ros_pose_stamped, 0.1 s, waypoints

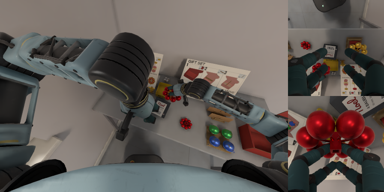R 516 -184 224, 61 19 -77, -31 95 -1, 13, tips 19 -15 130, 19 14 131, -19 6 128, -19 -6 128. L 273 9 399, 19 -7 -98, 36 93 0, 31, tips 18 23 131, 19 -24 131, -19 -24 131, -19 24 131. Base. Head 0 54. Camera 126 -1 701, 58 0 -81, 0 -100 0
right_pose: {position: {x: 0.5165, y: -0.1838, z: 0.2241}, orientation: {x: -0.148, y: 0.928, z: 0.050, w: 0.338}}
right_gripper: {position: 0.0131}
right_thumb: {thumb_x: 0.0186, thumb_y: -0.0150, thumb_z: 0.1302}
right_index: {index_x: 0.0186, index_y: 0.0143, index_z: 0.1308}
right_middle: {middle_x: -0.0186, middle_y: 0.0056, middle_z: 0.1279}
right_ring: {ring_x: -0.0186, ring_y: -0.0055, ring_z: 0.1279}
left_pose: {position: {x: 0.2726, y: 0.0086, z: 0.3992}, orientation: {x: 0.182, y: 0.978, z: -0.018, w: 0.103}}
left_gripper: {position: 0.0310}
left_thumb: {thumb_x: 0.0183, thumb_y: 0.0235, thumb_z: 0.1315}
left_index: {index_x: 0.0186, index_y: -0.0237, index_z: 0.1307}
left_middle: {middle_x: -0.0186, middle_y: -0.0236, middle_z: 0.1311}
left_ring: {ring_x: -0.0186, ring_y: 0.0237, ring_z: 0.1308}
base: {forward: 0.0000, left: 0.0000, turn_left: 0.000}
head: {pan: -0.001, tilt: 0.948}

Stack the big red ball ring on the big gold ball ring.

right_pose: {position: {x: 0.5168, y: -0.0657, z: 0.3038}, orientation: {x: -0.376, y: 0.861, z: 0.138, w: 0.314}}
right_gripper: {position: 0.0000}
right_thumb: {thumb_x: 0.0186, thumb_y: -0.0025, thumb_z: 0.1252}
right_index: {index_x: 0.0186, index_y: -0.0073, index_z: 0.1208}
right_middle: {middle_x: -0.0186, middle_y: -0.0060, middle_z: 0.1218}
right_ring: {ring_x: -0.0186, ring_y: 0.0061, ring_z: 0.1218}
left_pose: {position: {x: 0.2734, y: 0.0083, z: 0.3995}, orientation: {x: 0.182, y: 0.978, z: -0.019, w: 0.103}}
left_gripper: {position: 0.0316}
left_index: {index_x: 0.0186, index_y: -0.0238, index_z: 0.1307}
left_middle: {middle_x: -0.0186, middle_y: -0.0232, middle_z: 0.1307}
left_ring: {ring_x: -0.0186, ring_y: 0.0229, ring_z: 0.1305}
base: {forward: 0.0000, left: 0.0002, turn_left: 0.000}
head: {pan: -0.017, tilt: 0.947}
